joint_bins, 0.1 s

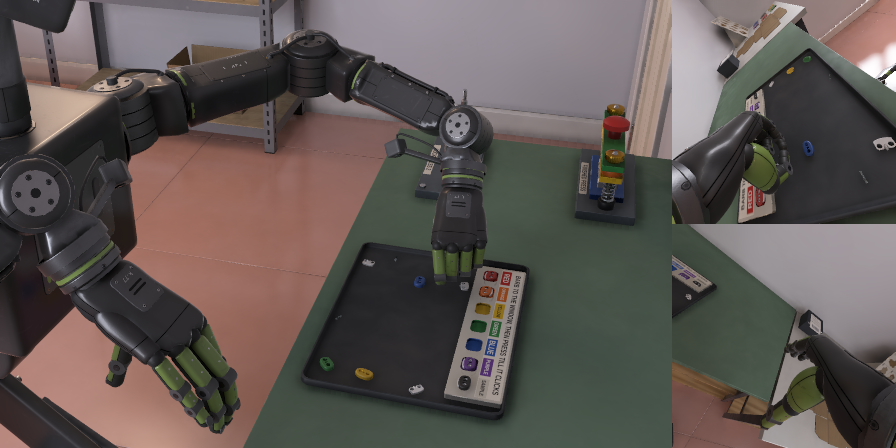R joints 114 72 -74 127 -92 95 -125, 384 -273 212, 0 0 -100, 100 0 0, 96, tips 15 -12 123, 21 106 124, 4 106 125, -13 107 122, -28 104 102. L joints 97 54 -104 77 133 -64 -69, 526 262 18, 1 -4 -100, -17 98 -4, 0, tips 18 -40 106, 19 -53 108, 6 -44 69, -10 -41 61, -21 -40 55. Torso joints 246. Base. Camera 745 -843 789, -28 81 -52, 94 33 0

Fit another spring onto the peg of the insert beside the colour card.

128 128 128 128 128 128 128 255 128 128 128 128 128 128 128 128 128 128 128 128 128 128 128 128 128 128 127 128 127 127 1 128 128 128 128 128 128 128 128 128 128 128 128 128 128 128 128 128 128 128
